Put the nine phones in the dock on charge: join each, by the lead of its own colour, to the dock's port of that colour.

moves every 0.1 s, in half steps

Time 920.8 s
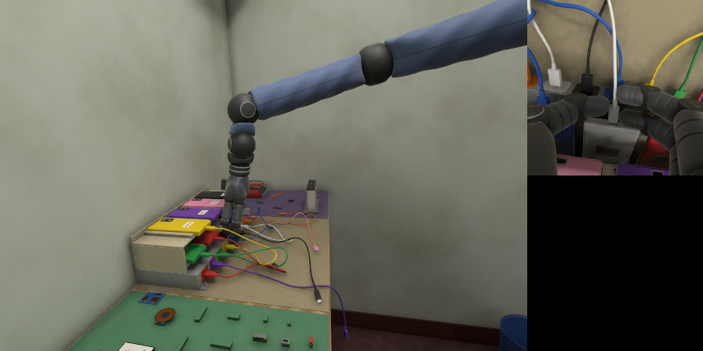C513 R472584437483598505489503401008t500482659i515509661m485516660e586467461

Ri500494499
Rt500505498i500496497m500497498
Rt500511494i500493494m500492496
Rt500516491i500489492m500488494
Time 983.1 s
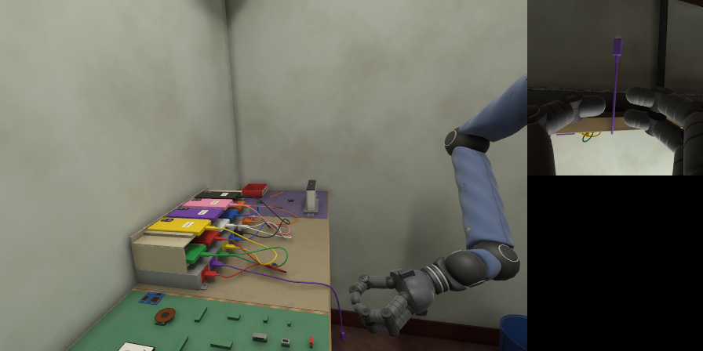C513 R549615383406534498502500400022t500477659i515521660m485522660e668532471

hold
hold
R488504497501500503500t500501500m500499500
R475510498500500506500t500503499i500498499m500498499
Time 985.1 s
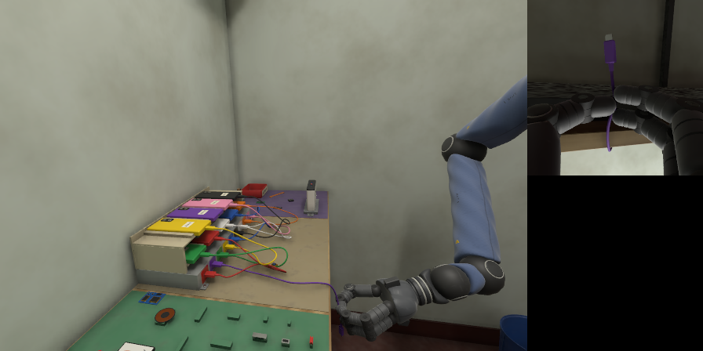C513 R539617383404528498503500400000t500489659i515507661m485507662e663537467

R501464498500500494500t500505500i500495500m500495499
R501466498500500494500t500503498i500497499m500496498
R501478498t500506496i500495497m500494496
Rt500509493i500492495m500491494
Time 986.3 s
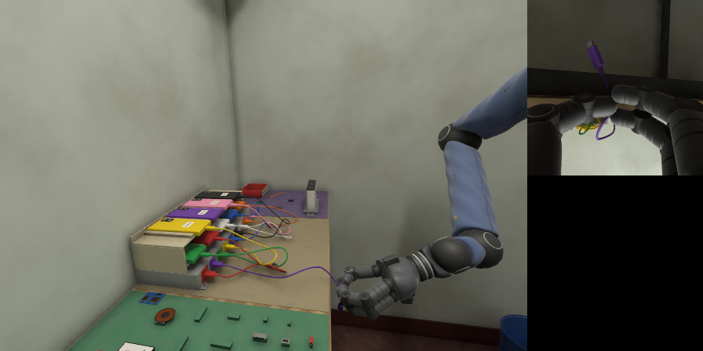C513 R540604383407536498503500400000t500491660i515505661m485505661e663528473

R506420500502498484500e501436546
R506416502502496479500e499422549
R503420503501494477500e495408554
R502430505503492477500e491402553
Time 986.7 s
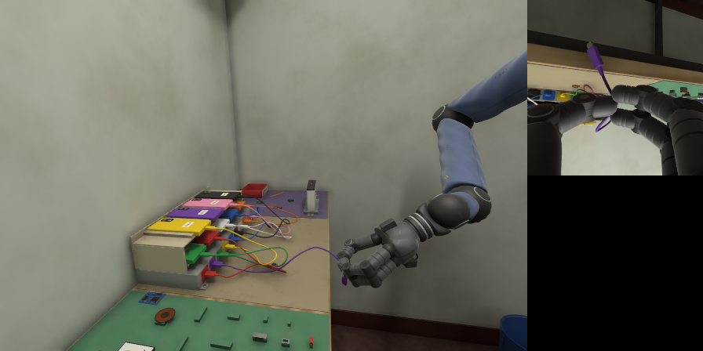C513 R541587384414550496505501400000t500491660i515505661m485505661e663513483

R501440507505490478500
R502448510505490478500
R502458512505488476500
R498468516505484476500
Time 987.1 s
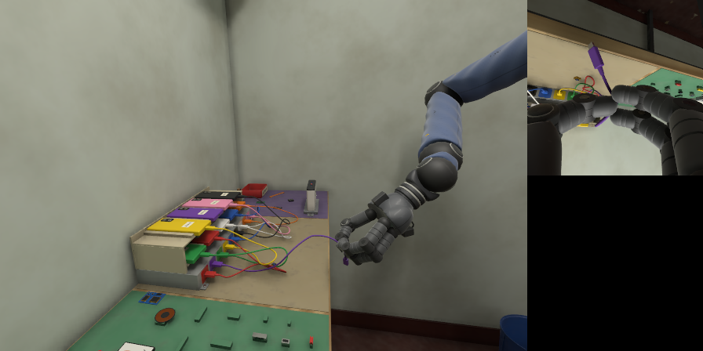C513 R541577386423563491514503401000t500491660i515505661m485505661e659493492

R496472520507484477500
R498474521508484475500
R494480530511476472500
R491488544516468468500
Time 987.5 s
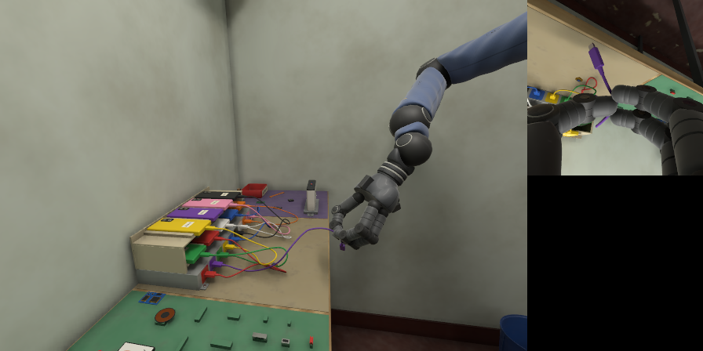C513 R540573392437576485530506405000t500491660i515505661m485505661e652474496

R488496549519464465500
R486500550523462466500e434416492
R485504552524462469500e431426484
R486506550526462469500
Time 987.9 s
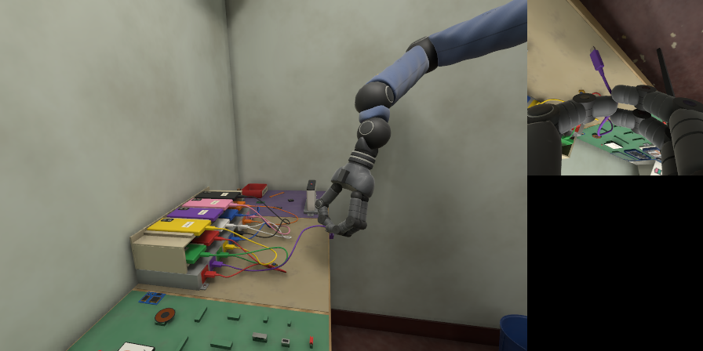C513 R538574404460590484557511419000t500491660i515505661m485505661e640457495

R486508550529462473500
R486512550530462475500
R486518550531462478500
R488524549532462481500
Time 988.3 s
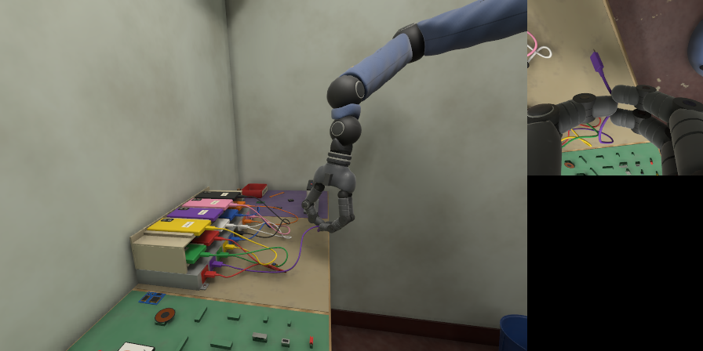C513 R535577415479598495580514442000t500491660i515505661m485505661e625448489

R488532545530464486500e432482465
R488542538528464490500
R490542524520472493500
R493538512512482498500
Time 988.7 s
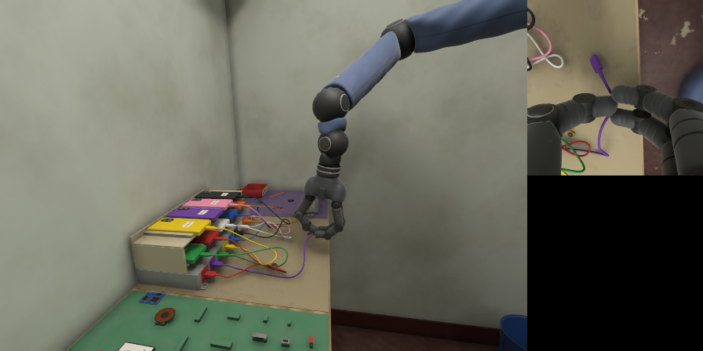C513 R533586423485599507592516465000t500491660i515505661m485505661e613446483

R497534503504490500500
R499532497502492501500
R499532491499494502500
R498530490497496503500
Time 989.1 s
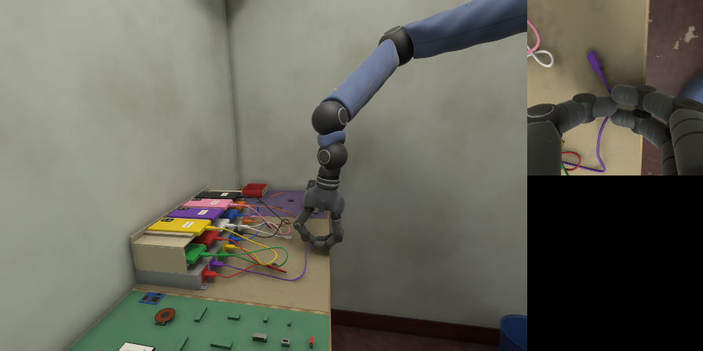C513 R532594423484599506594517470000t500491660i515505661m485505661e611451482

R499520493
R500508496
Re498498499
hold
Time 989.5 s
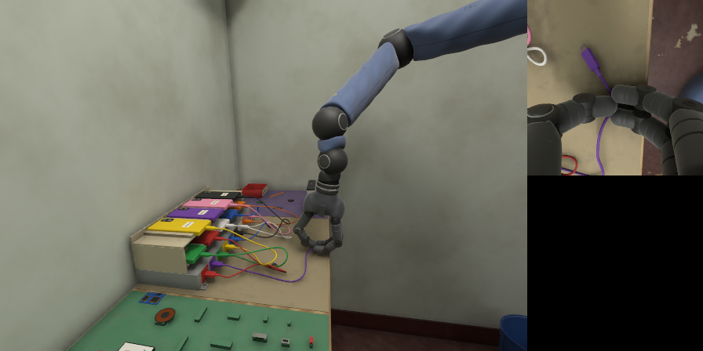C513 R532596422484598506594517470000t500491660i515505661m485505661e611453482

hold
hold
hold
Rt500506495i500496497m500495496
Rt500498497i500505498m500504498
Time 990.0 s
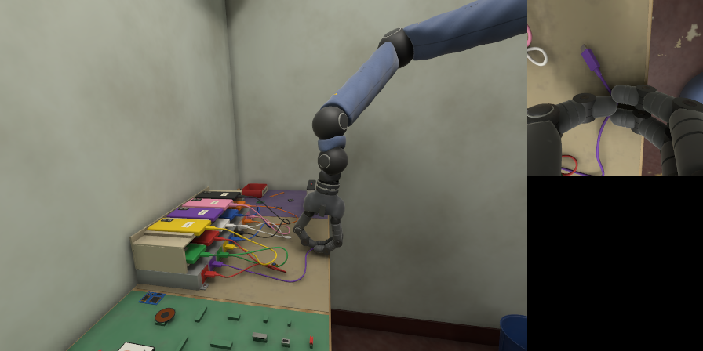C513 R532596422484598505594517470000t500491659i515505660m485505661e611453482

Rt500490499i500512500m500512499
Rt500488500i500514501m500514500
Rt500490501i500511501m500513501
Ri500505500m500506500
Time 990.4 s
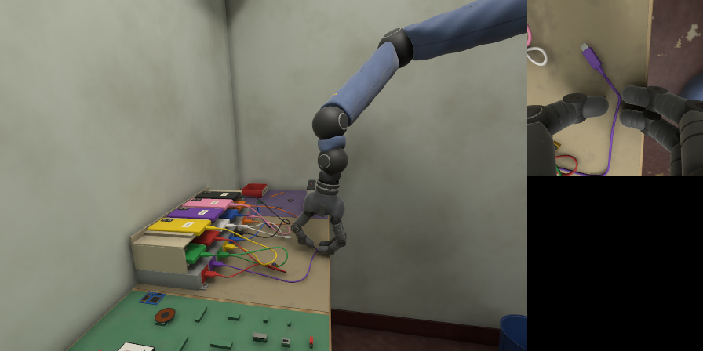C513 R532596422484598505594517470016t500480658i515518660m485518660e611453482

Rt500499500m500502500
R502496496
R501480498
R501460498500502500500
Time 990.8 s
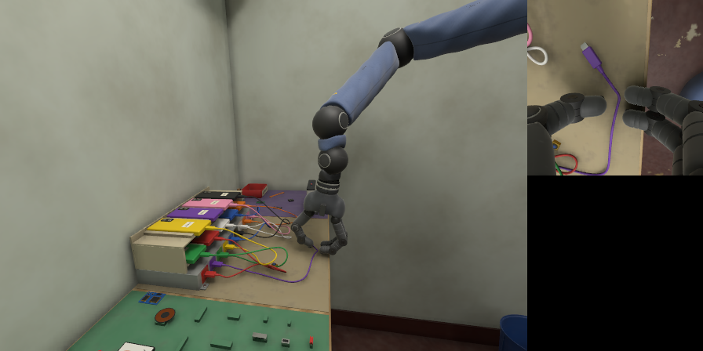C513 R532595422484598505594517470019t500479658i515520660m485520660e612452482

R499458502498524499500
R499468508497554497500
R496478514495576496500
R495488517494588498500e494510498
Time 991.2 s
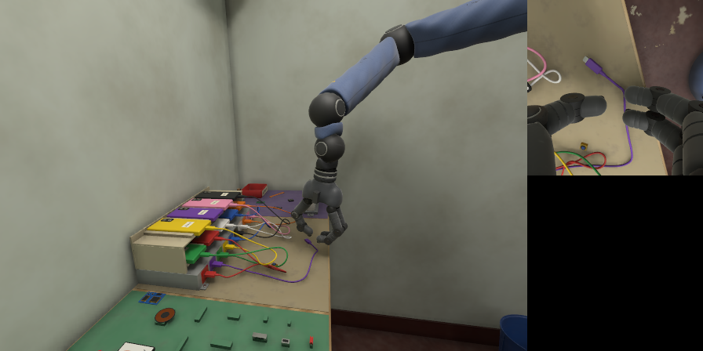C513 R532588424487599508577515438019t500479658i515520660m485520660e612451482

R496492520494594500500
R498490516494598500500
R497490518493600501500e504522502
R497490518494598504500e507518503
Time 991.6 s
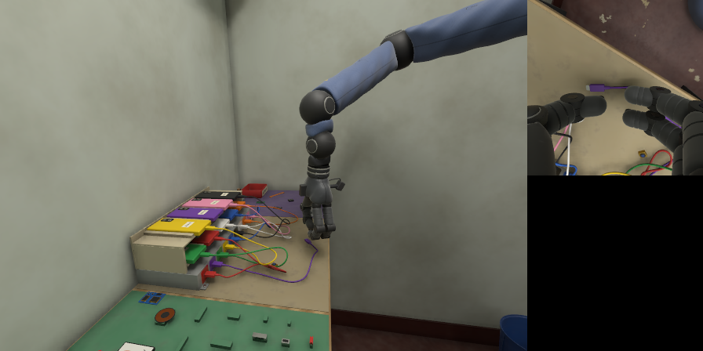C513 R531586429493599509515510402019t500479658i515520660m485520660e612454482

R499490519496598505500e509522504
R497490518498598506500e509522504
R497494518498598506500e509524504
R496490520499600508500e507518503
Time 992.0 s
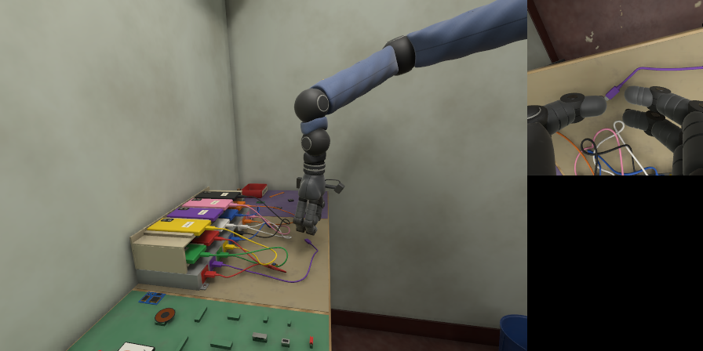C513 R531585434496599510443506418019t500479658i515520660m485520660e615458483

R497492518501598509500e504518500
R498490516503596508500e501518498
R496490514504586506500e492500494
R500496511503568503500e482474492
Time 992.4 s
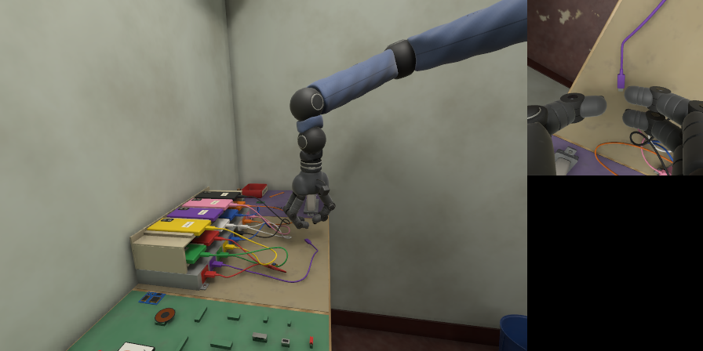C513 R530584438499599513403502477019t500479658i515520660m485520660e614460483

R498492506503542503500e483466493
Re493486497
R501494498
R501498498500500500500
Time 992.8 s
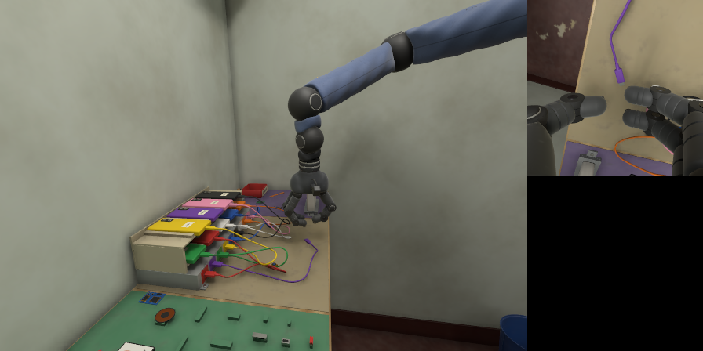C513 R530583439500599514400501495019t500479658i515520660m485520660e612455482

Rt500502500i500499500m500499500
R501508492498492499500
R500522485497480497500t500504499i500497499m500497499
R500536480495470496500t500501499i500499499m500499499
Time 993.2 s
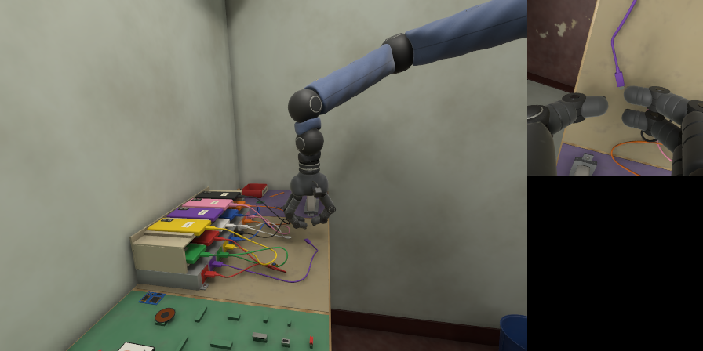C513 R530586438500599513401501488015t500481658i515518660m485519660e611457481

R499542476495464496500t500504498i500497499m500497499
R500540478497468497500t500499501i500500501m500500501
R500532485497480497500
R499524491498490499500e493512495
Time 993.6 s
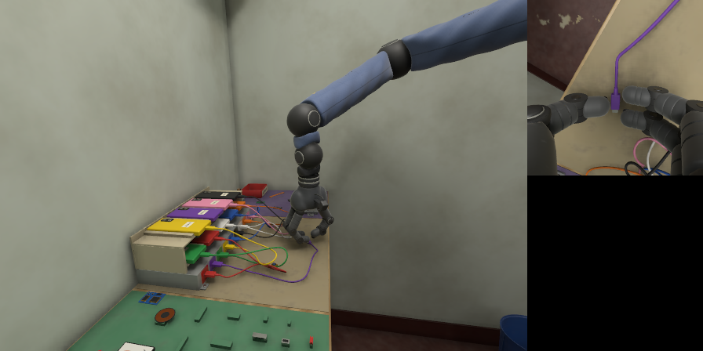C513 R529595434501600510406504467013t500482658i515517660m485518660e609462479

R502520496
R503512497t500499500
R499502497
Ri500501500
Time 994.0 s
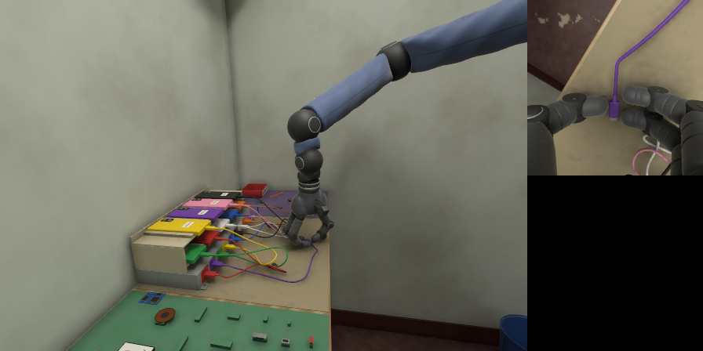C513 R529598434500600509406504465014t500480659i515517659m485518660e608463479

hold
Ri500502501
hold
Rt500501500m500499500
Rt500505500i500497501m500495500
hold
Rt500505500i500496501m500495500
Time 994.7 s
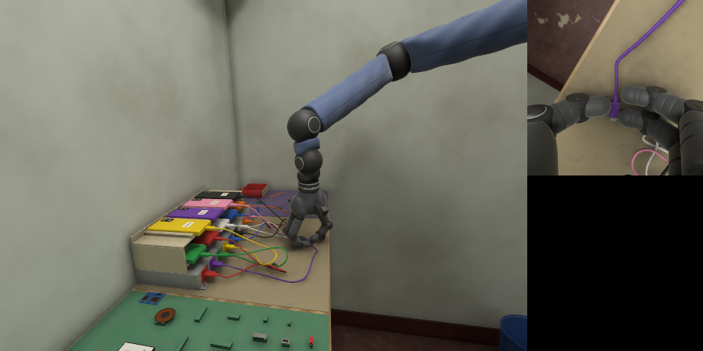C513 R529598434500600509406503465008t500484659i515515659m485514660e608463479

R503498499t500504500i500496501m500495500
Rt500499500i500496501m500500499
Ri500495500m500500499
Ri500495500
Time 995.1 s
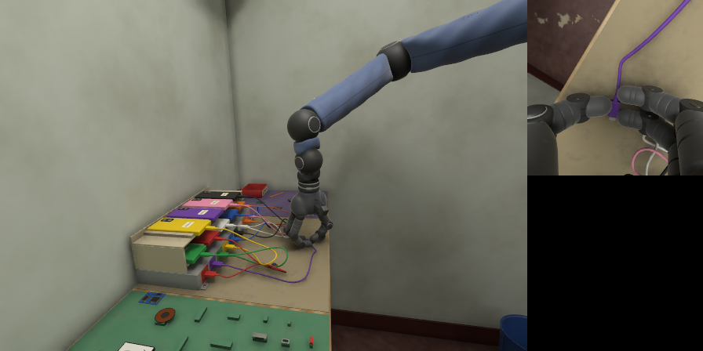C513 R529598434500600509406504465005t500484659i515511660m485513660e608463479

Ri500495500
Ri500495500
Ri500495500
Rt500502499i500499499
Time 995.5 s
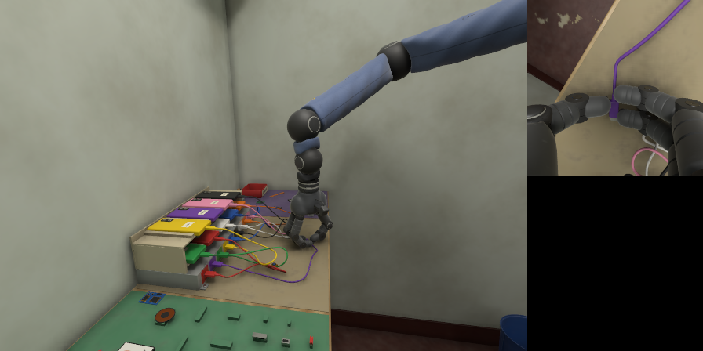C513 R529598434500600509406504465005t500483659i515507661m485513660e608463479

Rt500505498i500498498m500497499
R503490497
R502474496t500505498i500497499m500496499
R499462497i500495498
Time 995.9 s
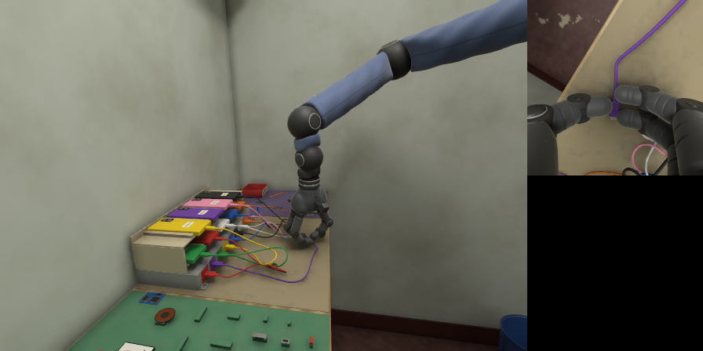C513 R529595434500600509406503465003t500485658i515509661m485513660e609462479

R501458498t500505497i500495497m500496498
R503468499t500506497i500494497m500495498
R501486498
hold
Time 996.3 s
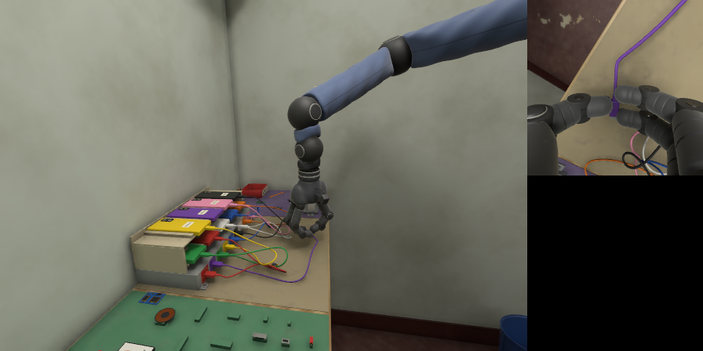C513 R529590434500600509406504465003t500485659i515508661m485513661e610458480

Rt500508496i500493496m500494497
hold
R501486487500498500500i500492495m500493496
R501466470500496500500t500509495i500491495m500492496
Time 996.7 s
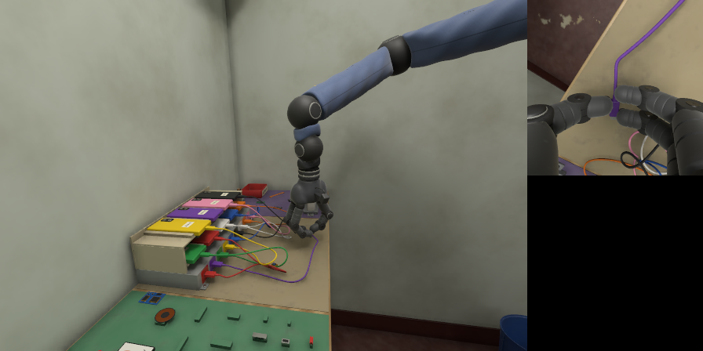C513 R529588433500600509407504464003t500486659i515508661m485513661e609458480

R502448453502494501500
R501434440502490501500
R498428436503490499500t500511494i500490494m500491495
R493426434503488499500
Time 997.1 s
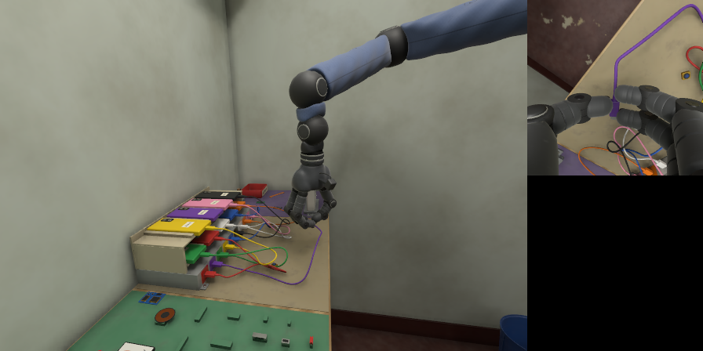C513 R529574420499599511409504458002t500486659i515508661m485513661e605452478

R487428438502486501500
R482430438500482500500t500512493i500489493m500490494e445366451
R472428443500480500500e447360445
R461424443501476503500e459410453
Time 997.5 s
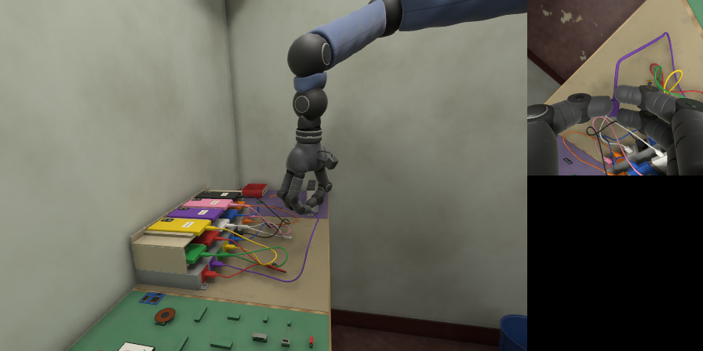C513 R523559407496599511416503445002t500486659i515508661m485513661e595431469

R453438450499474502500t500513492i500488493m500488494e473462467
R437438465499470502500e474464470
R427454478499468502500t500514491i500487492m500488493e472476469
R417462492498468504500e475482472
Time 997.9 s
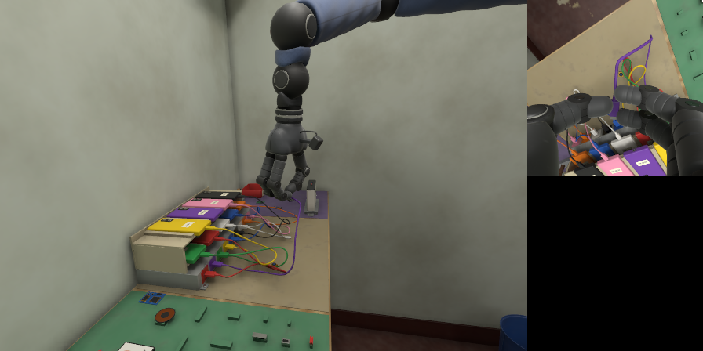C513 R508547401492599509431501428002t500486659i515508661m485513661e589422461

R422472496498470504500t500515490i500486491m500487492
R435480501501476503500
R459488500501484503500
R485494500t500517490i500485491m500486492
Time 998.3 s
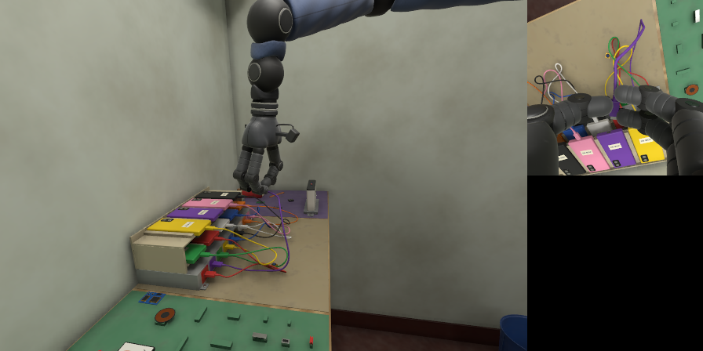C513 R495544402490599508443501418002t500486659i515508661m485513661e584420456

hold
Rt500518489i500484490m500485491
R502498496
Rt500518487i500483489m500483490
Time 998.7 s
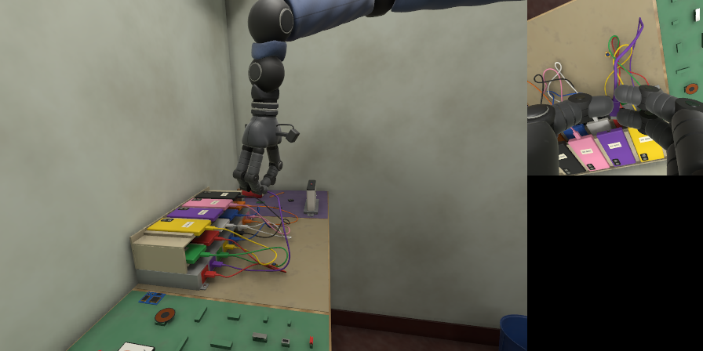C513 R495544402489599508443500418002t500486659i515509662m485513661e584420457

R493506506500496500500
R483516521500488500500t500519487i500482489
R472526536500480500500
R464536546499476502500t500520486i500481488m500482489e498522504
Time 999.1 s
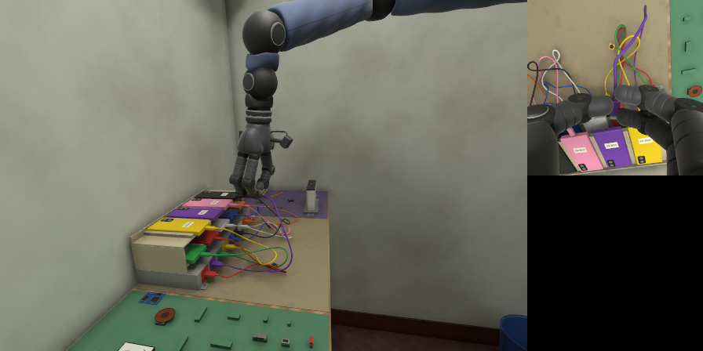C513 R491549408489599507453500412002t500486659i515508662m485513661e584422457

R463540547499476502500
R466540545500476500500
R469542539502476501500
R474544532501480503500
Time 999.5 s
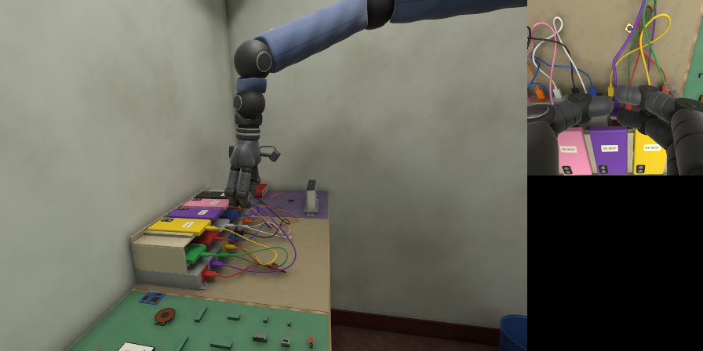C513 R483559418488599504470500405002t500486659i515508662m485513661e583428457

R476542527499484502500
R477542523499486502500
R475534518502490501500e483526484
R472518510502494501500e481516479
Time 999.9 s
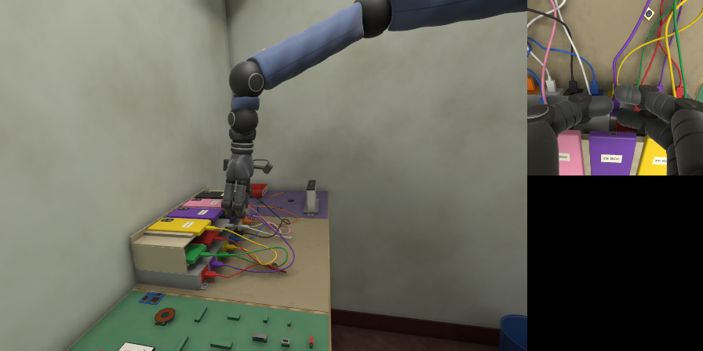C513 R477568424487599503479500402002t500486659i515508662m485513661e581434456

R479506504e485514483
R493500501e494510493
hold
hold
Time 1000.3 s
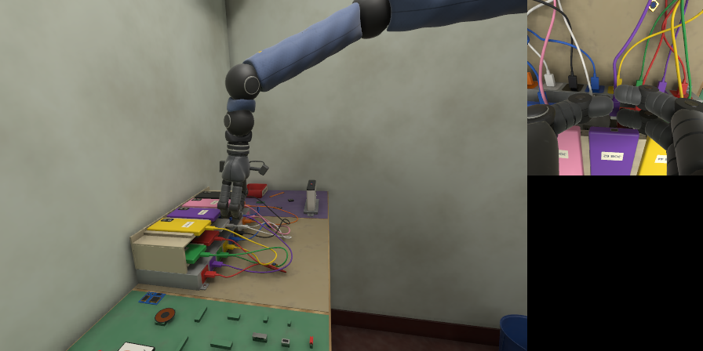C513 R475568425487599503480500402002t500486659i515508662m485513661e579434454

hold
hold
R500498496
hold
hold
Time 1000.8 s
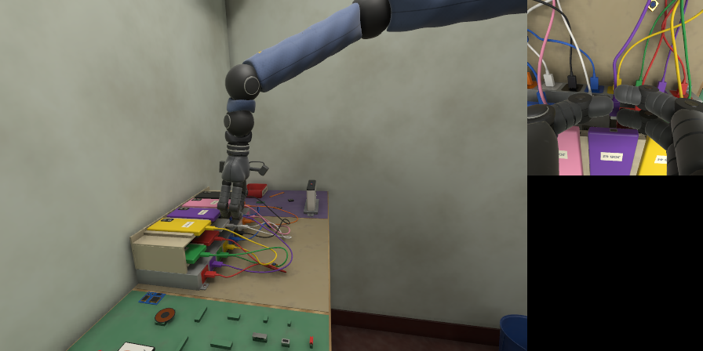C513 R475569424487599503479500402002t500486659i515508662m485513661e579434454

R499498497
R488496497497500501500
R479496498495500502500
R478496500
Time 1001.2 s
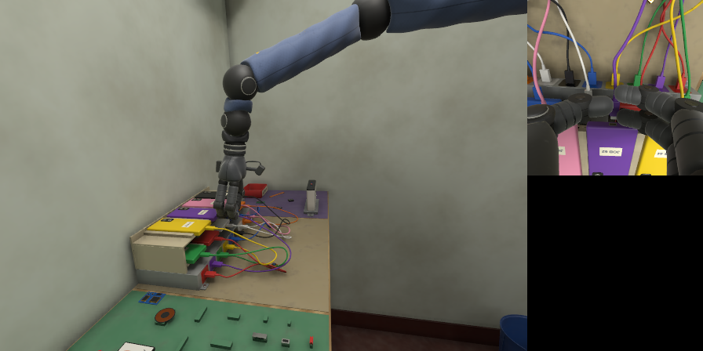C513 R472568425486599501479498402002t500486659i515508662m485513661e579435453

R482496501
R487496499
R491498501
hold
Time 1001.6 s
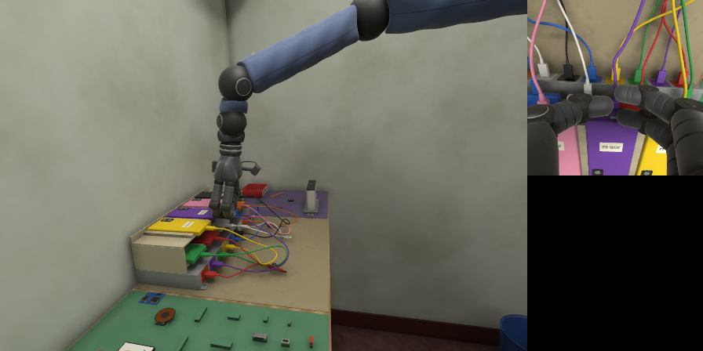C513 R470568425486599501480498402002t500486659i515508662m485513661e577436452

R496496498
hold
hold
R498496499493500501500
R497496501490500502500
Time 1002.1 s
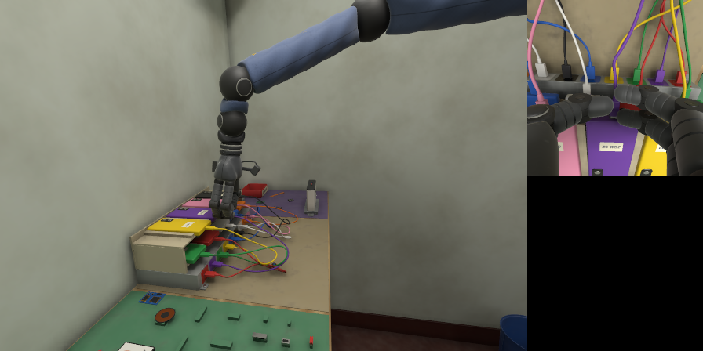C513 R469568425486599498480495402002t500486659i515508662m485513661e578437452

R497496501502500501500
R494496498514500497500
R493496495513500499500
R495496496506500500500
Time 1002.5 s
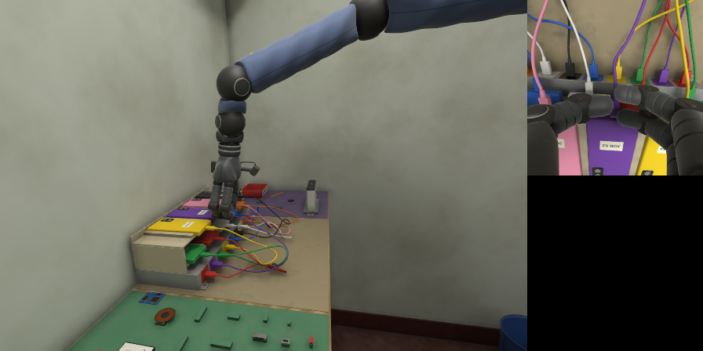C513 R469569425486599504480501402002t500486659i515508662m485513661e576436450

hold
hold
hold
R496496498497500503500
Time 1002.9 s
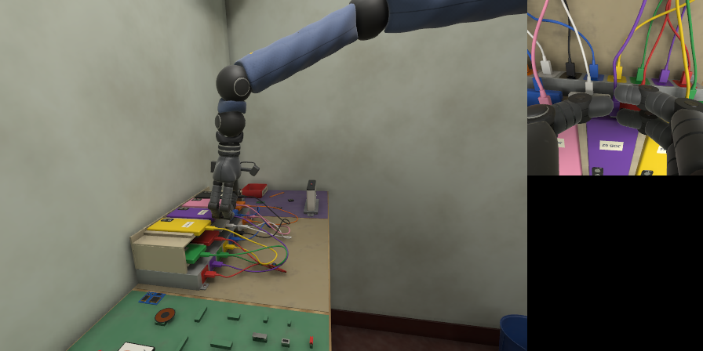C513 R469569425486599503480501402002t500486659i515508662m485513661e576436450

R496496500494500504500
R494496500495500507500
R492496499499502508500
R492496499
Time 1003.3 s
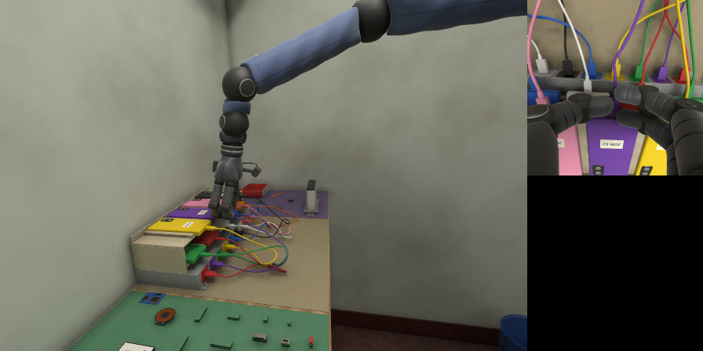C513 R469569425482598501479497402002t500486659i515508662m485513661e578437453

R489494500501500503500
R489494500501500503500
Re494500493
hold
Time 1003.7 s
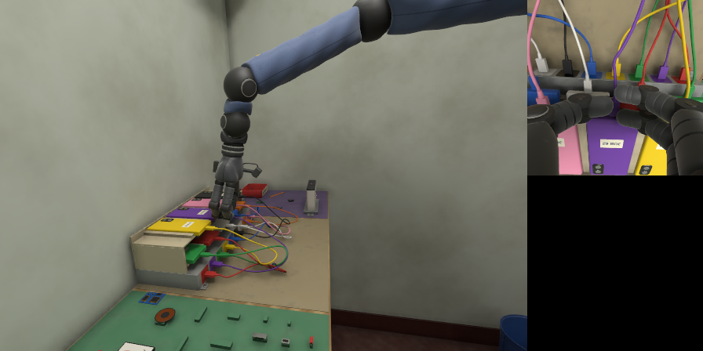C513 R469569426481598501480498402002t500486659i515508662m485513661e579437454

hold
R494494498
R499494497
R501494498t500514490i500488491m500488492
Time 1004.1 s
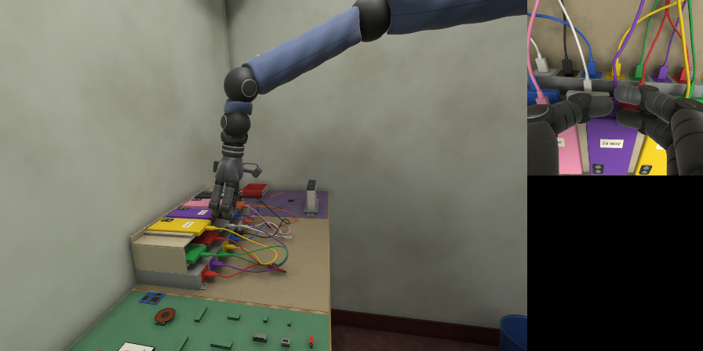C513 R469569425481598501480498402002t500486659i515508662m485513661e579437454

Rt500502497i500501496m500498497
Rt500493500i500510498m500506499
Rt500492500i500512498m500507499
Ri500511500m500507500
